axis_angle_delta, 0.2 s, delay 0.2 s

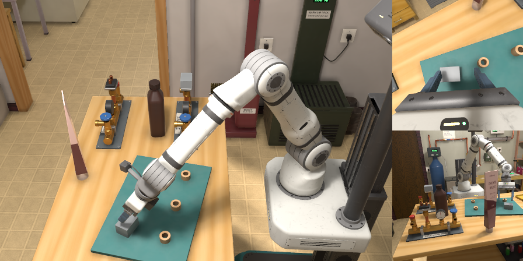R 604 217 86, 45 -20 -87, -40 -92 1, 80. Base. Camera 371 989 1035, 4 -77 -64, -100 -6 0

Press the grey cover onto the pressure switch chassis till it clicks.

position: -0.7 2.9 -0.8; rotation: 0.44 0.03 -0.90 1.1
base: 0.0 0.0 0.0
